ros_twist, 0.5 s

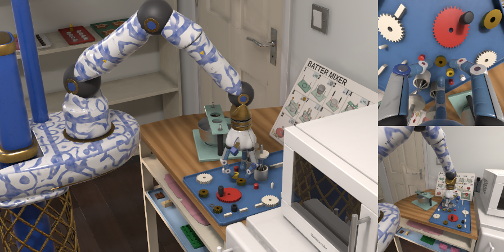R 443 -285 853, 0 -1 -100, -32 95 -1, 39, tips 0 -28 147, 24 14 147, -24 14 147. Base. Camera -266 -1564 1753, 35 82 -45, 91 -41 -4

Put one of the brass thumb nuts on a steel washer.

twist: {linear: {x: -0.001, y: -0.003, z: -0.049}, angular: {x: 0.00, y: 0.00, z: 0.00}}
gripper: {position: 0.040}
thumb: {thumb_x: 0.000, thumb_y: 0.000, thumb_z: 0.000}
index: {index_x: 0.000, index_y: 0.000, index_z: 0.000}
middle: {middle_x: 0.000, middle_y: 0.000, middle_z: 0.000}
cmd_vel: {linear: {x: 0.000, y: 0.000}, angular: {z: 0.000}}
